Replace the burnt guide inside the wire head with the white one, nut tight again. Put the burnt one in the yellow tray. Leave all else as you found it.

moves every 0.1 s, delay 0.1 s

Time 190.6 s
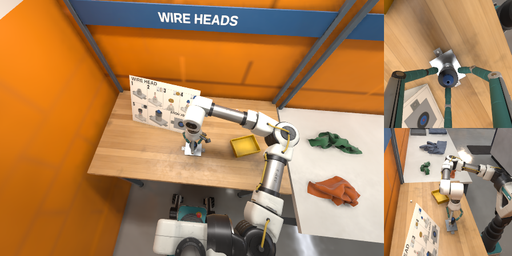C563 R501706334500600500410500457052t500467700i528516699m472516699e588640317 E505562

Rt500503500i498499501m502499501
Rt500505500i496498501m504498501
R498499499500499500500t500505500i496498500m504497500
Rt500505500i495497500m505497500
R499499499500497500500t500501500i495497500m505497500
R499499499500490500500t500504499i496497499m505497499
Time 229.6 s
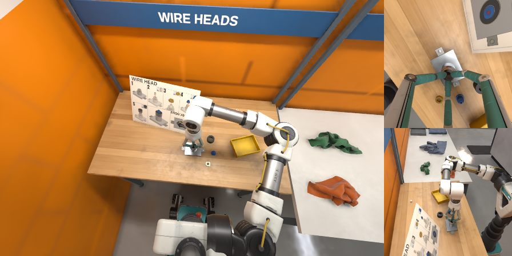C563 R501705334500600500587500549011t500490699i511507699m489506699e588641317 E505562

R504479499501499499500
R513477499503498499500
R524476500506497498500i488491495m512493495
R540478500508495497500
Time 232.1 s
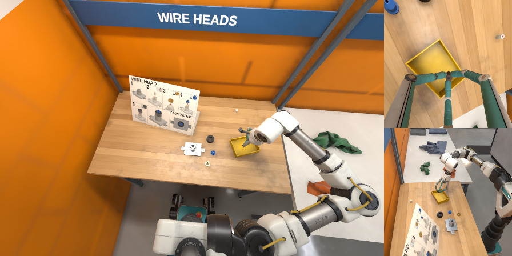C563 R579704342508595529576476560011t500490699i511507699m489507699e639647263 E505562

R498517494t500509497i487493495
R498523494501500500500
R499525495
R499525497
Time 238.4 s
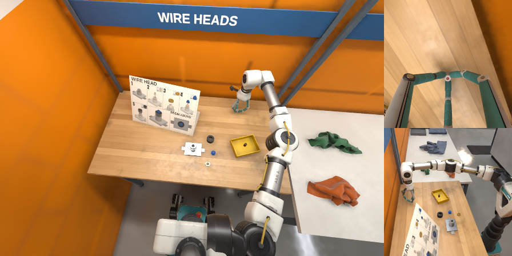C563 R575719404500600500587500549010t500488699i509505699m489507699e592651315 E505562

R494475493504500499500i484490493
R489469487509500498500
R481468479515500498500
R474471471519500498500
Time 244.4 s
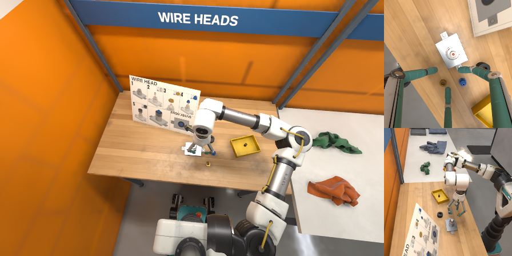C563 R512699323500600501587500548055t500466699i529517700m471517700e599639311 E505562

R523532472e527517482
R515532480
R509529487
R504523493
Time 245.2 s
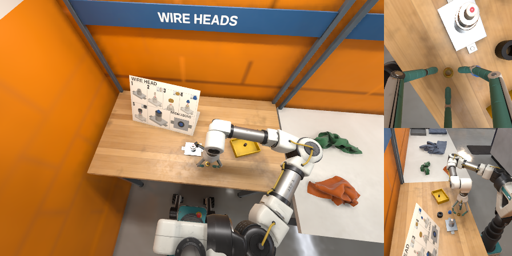C563 R522716311500600500588500548055t500466699i529517700m471517700e610648304 E505562

R499499499
hold
R499500499t500503500i497499500m503498500
R498504499t500505500i496498500m505497500
R498510499t500505500i496497500
R498513500t500505500i496497500m505497500
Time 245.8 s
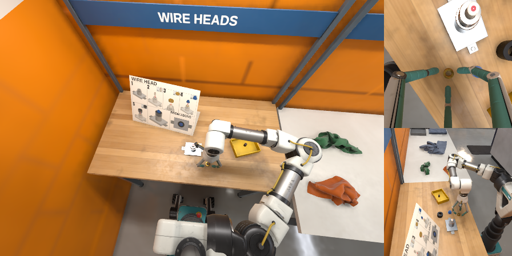C563 R522717311500600500588500548047t500470699i526515699m475515700e610649305 E505562

R498512500t500505500i496498500m505497500
R499508499t500505500i496498500m505497500
R499505499t500505500i496498500m505497500
Rt500505500i496498500m504497500
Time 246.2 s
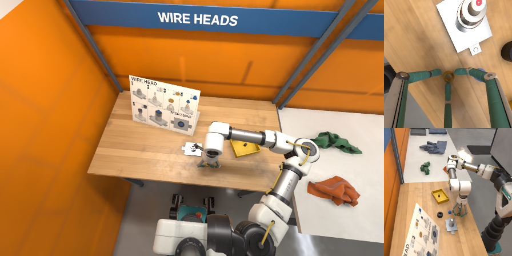C563 R522722312500600500587500548034t500477699i521512699m481511700e610651305 E505562

Rt500505500i496498500m504497500
Rt500505500i496498500m505498500
Rt500505500i496498500m505498500
Rt500502499i496498498m504498498
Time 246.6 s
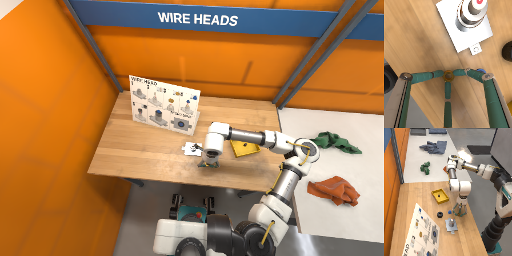C563 R522722312500600500588500548025t500482700i518510700m484509700e610651305 E505562

Rt500507497i489494496m511494496
Rt500512495i483490493m517490493
Rt500513496i483490494m518490493
hold
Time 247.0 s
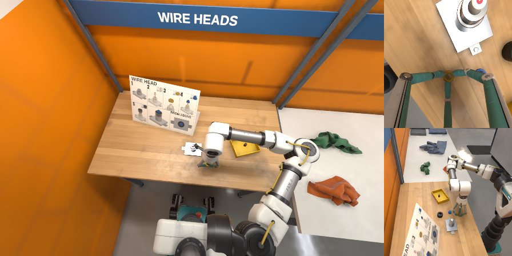C563 R522722312500600500588500548022t500484698i516510699m485508699e610652305 E505562

R499498499
R499493499
R498485499
R497475500
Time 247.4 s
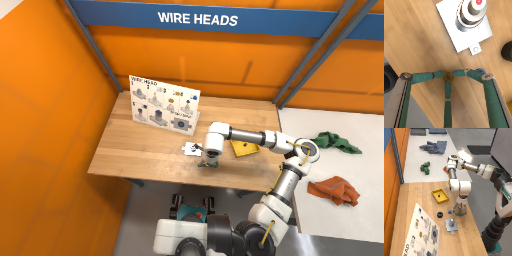C563 R522721312500600500587500548022t500484698i516510699m485508699e610651305 E505562

R495466502
R490457509e492477504
R483453516e485475509
R473454527e475474515
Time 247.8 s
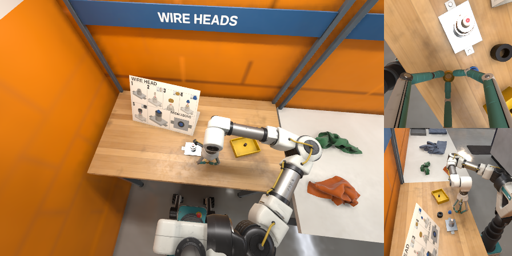C563 R520709313500600500588500548022t500484698i516510699m485508699e608646306 E505562

R466461534
R462473539
R463485539
R468499532
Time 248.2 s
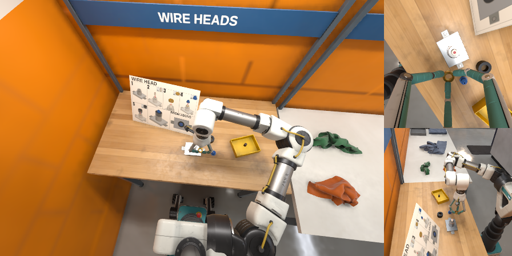C563 R509697325500600499587500548022t500484698i516510699m485508699e597638312 E505562

R476509524
R485515514
R493514506
R498509501
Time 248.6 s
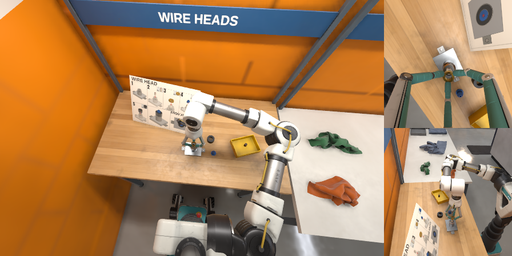C563 R501700333500600499588500548022t500484698i516510699m485508699e588638317 E505562

R499504499
hold
hold
hold
hold
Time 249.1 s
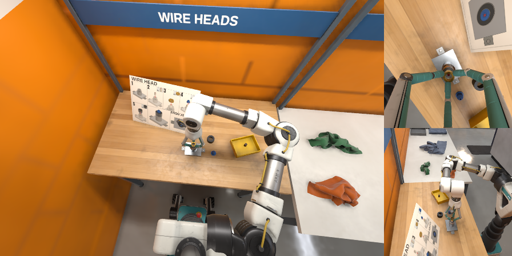C563 R501702334500600500588500548022t500484698i516510699m485508699e588640317 E505562

R499501499
R499503499
R499505499
R498505499
R498505499
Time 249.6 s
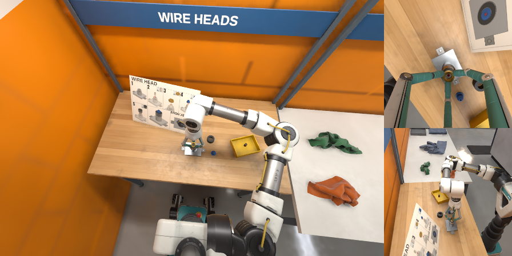C563 R501703334500600500587500548022t500484698i516510699m485508699e588640317 E505562

R499505499
R499505499
R499505499
R499505499
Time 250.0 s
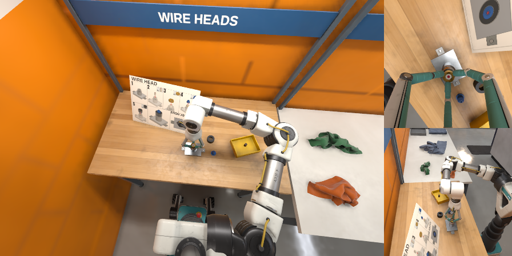C563 R501705334500600500587500548022t500484698i516510699m485508699e588642317 E505562

R499505499
Rt500511497i484489494m519491493
hold
hold
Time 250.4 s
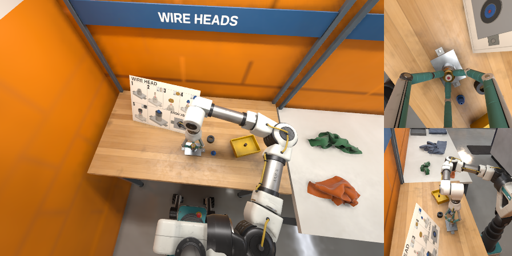C563 R501707334500600500587500548022t500483699i517509699m486508699e588643318 E505562

R499500499t500506498i491495497m509495497
R499499499t500501500i500501500m499500500
Rt500499500
Rt500498500i501501500m499501500
Rt500498500i501501500m499501500
R499498499t500498500i502501500m498501500
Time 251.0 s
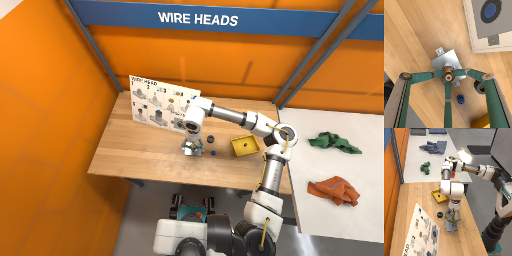C563 R501707334500600500587500548026t500482699i518511699m484509699e588643317 E505562

R499493499t500492500i507504500m492504500
R499486499t500489500i508504500m490505500
R501479499
R505474498m496502500
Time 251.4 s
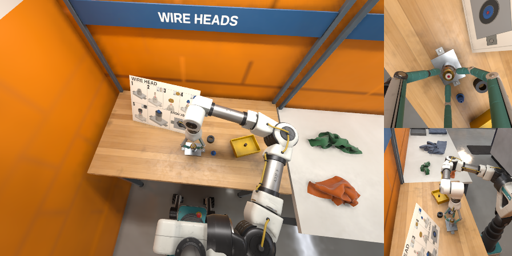C563 R501704334500600500588500548045t500471699i526515699m475514699e588642317 E505562

R516477496
R529483493e529492484
R544496491
R553505489t500499500
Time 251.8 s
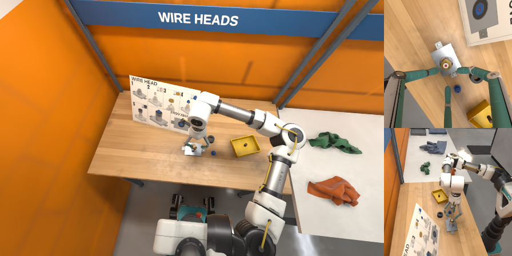C563 R508697332500600500588500548049t500469699i527515699m473515699e592638315 E505562

R554517489
R549525490
R537530492
R525530494
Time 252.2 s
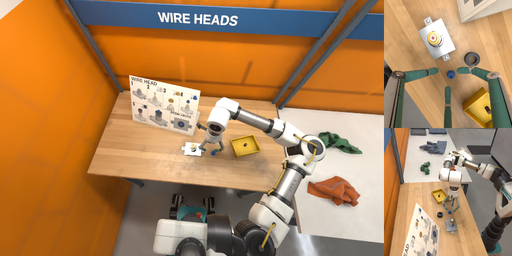C563 R526703330499600500588500548050t500468699i527515699m473515699e609642305 E505562

R512525496
R504518498
R500510499
hold
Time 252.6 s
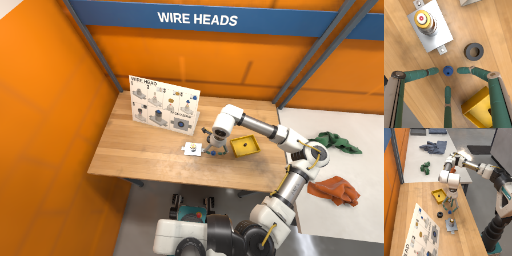C563 R531712329500600500588500548050t500468699i527515699m473515699e614647300 E505562

hold
hold
R499507498t500502500i498499500m503499500
R498514498t500504500i496498500m504498500
R498519498m504498500
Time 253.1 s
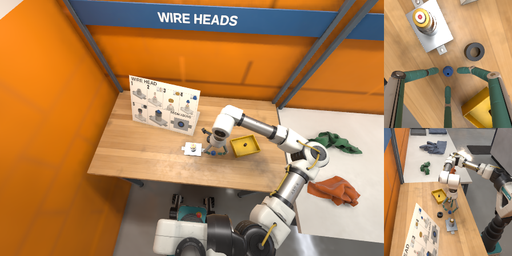C563 R531713329500600500588500548049t500469699i527515699m473515699e614648300 E505562

R498518499t500504500i496498500m504498500
R498513499t500504500i496498500m504498500
R499508499i496498500m504498500
Rt500504500i496498500m504497500
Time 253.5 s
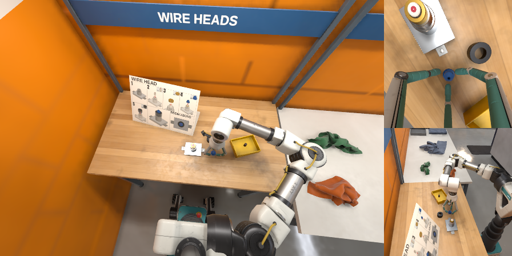C563 R531720328500600500588500548037t500475699i521512699m479512699e615652300 E505562

Ri496498500m504497500
Rt500504500i496498500m504498500
Rt500503500i497498500m504498500
Rt500503500i497498500m504498500
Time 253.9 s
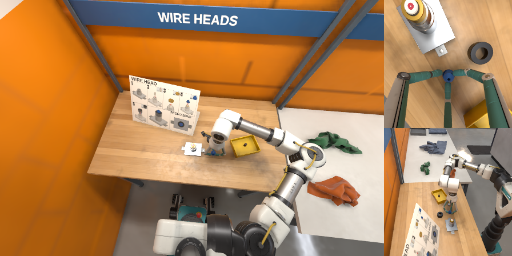C563 R531721328500600500587500548026t500479699i516510699m484509699e615652300 E505562

Rt500503501i501500500m501500500
Rt500503501i501501500m499501500
Rt500501500i496498499m504497499
Rt500505497i489494496m511493496
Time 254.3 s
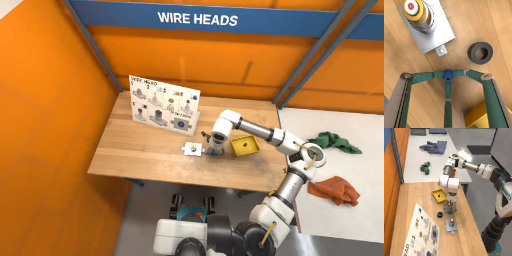C563 R531721328500600500587500548022t500483700i516509699m485509700e615652300 E505562

Rt500504498i492495498m509495497
Rt500506498i492495498m509496497
Rt500507498i490495497m511495496
Rt500508498i489494496m512494496
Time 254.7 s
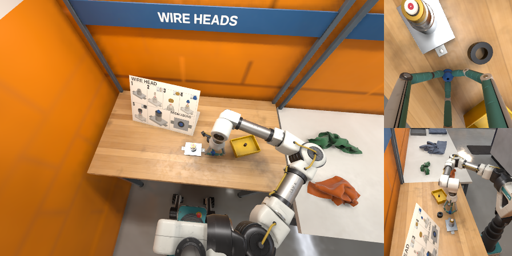C563 R531721328500600500588500548019t500483699i514508699m487507699e615652300 E505562

hold
hold
R499493499i488494496m511493496e502494498
R498485499
R497474500
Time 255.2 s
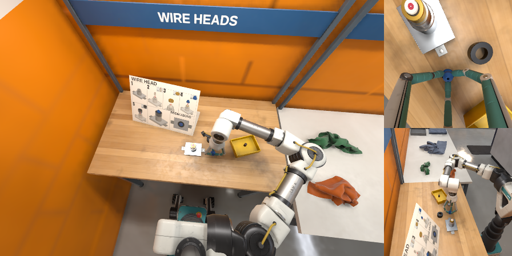C563 R531720328500600500588500548019t500484699i514508699m487507699e615652300 E505562

R494466500
R486458502i488493495m512493495
R476453504t500508497i488492495
R463455507m513493495
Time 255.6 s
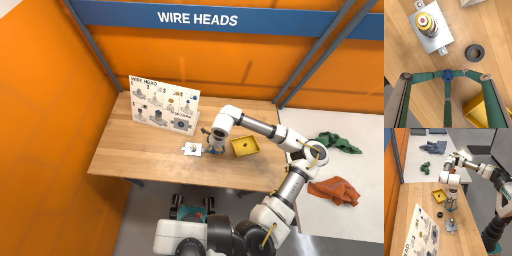C563 R529710329500600500588500548019t500483699i514508699m487507699e613646301 E505562

R451460509
R446473509e454481528
R446485509
R455500507
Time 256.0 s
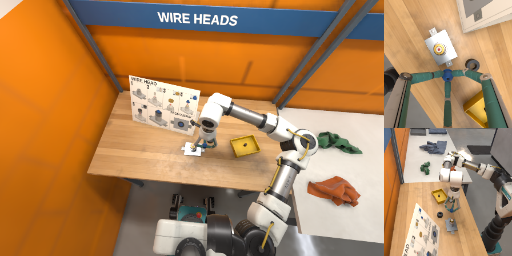C563 R515696331500600500587500548018t500483698i514507699m487507699e599638311 E505562

R465509506
R480515503
R490514501
R497509499
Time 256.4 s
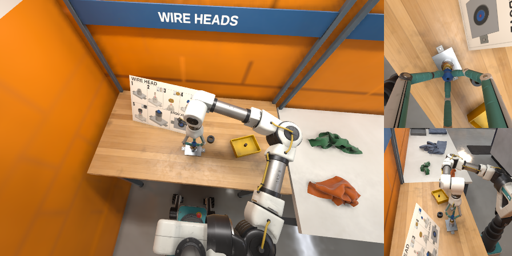C563 R502698334500600500587500548018t500483698i514507699m487507699e588637316 E505562

hold
hold
hold
hold
R499501499
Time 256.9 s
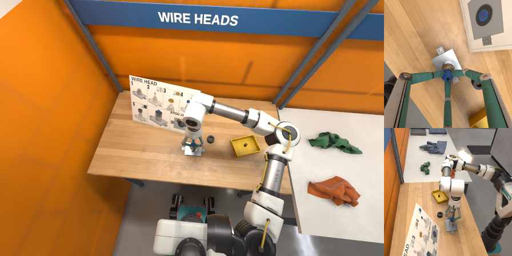C563 R501700334500600500588500548018t500483698i514507699m487507699e588639317 E505562

R500503500
R500504500
R499504499
R499504499t500508498i487492495m512492495
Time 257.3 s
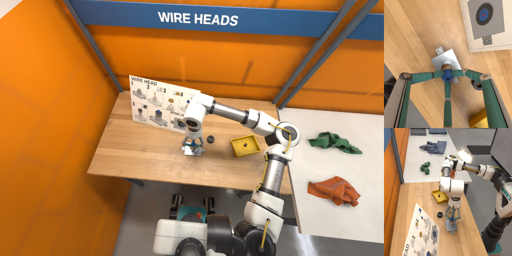C563 R502701334500600500587500548018t500483698i514507699m487507699e588639317 E505562

R498504499
R499503499
hold
hold
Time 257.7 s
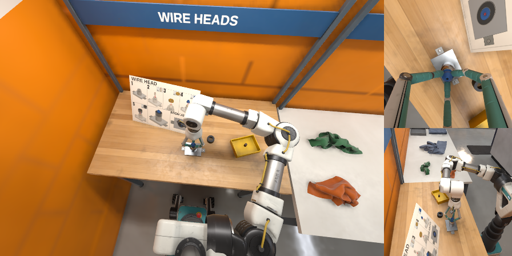C563 R501703334500600500587500548018t500483699i514507699m487506699e588640317 E505562

Rt500510497i486491495m514492495
Rt500512497i485490494m516491494
Rt500509498i488493496m512493496
R499499499t500503499i496498499m504498499
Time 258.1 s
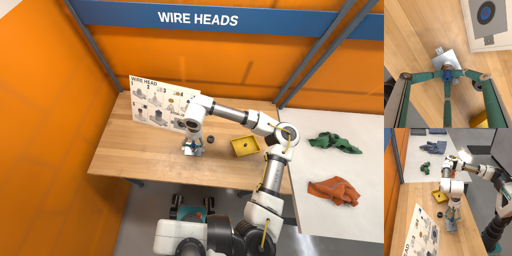C563 R502703334500600500587500548018t500483699i514506699m487506699e588640317 E505562

Rt500499500i500501500m499500500
Rt500499500i501501500m499501500
R499499499t500498500i502501500m498501500
Rt500498500i502501500m498501500
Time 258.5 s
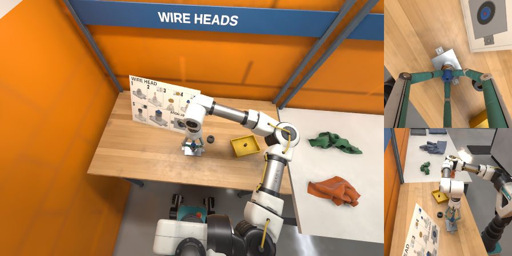C563 R502703334500600500587500548022t500481699i515508699m485507699e588640317 E505562

R498497499t500494500i505503500m494504500
R498493499t500489500i510506500m489507500
R498487499t500485500i514509500m486509500
R499480499t500483500i515510500m485510500
